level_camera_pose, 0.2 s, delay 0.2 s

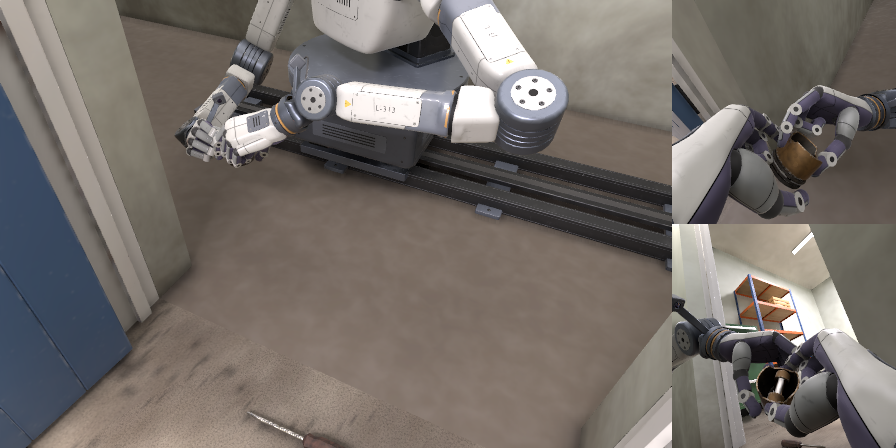R -192 505 783, 82 6 -57, -35 -75 -57, 20, tips 15 23 124, 15 71 125, 6 45 63, -10 43 56, -22 41 51. L -182 510 763, -31 90 32, 94 22 27, 40, tips 16 -9 124, 15 -85 125, 6 -43 74, -10 -40 65, -21 -39 59. Base. Camera 746, 0 67 74, 100 -1 0
R452626446582506443465425443020t500500500i500500500m500500500r500500500l500500500 L454628441469590532594522527040t500500500i500500500m500500500r500500500l500500500 B500500500

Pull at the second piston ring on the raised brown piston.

R452626446582506443465425443005t504540483i508456479m500499501 L454627442477595521593515534040t499500500r500500501l501500500
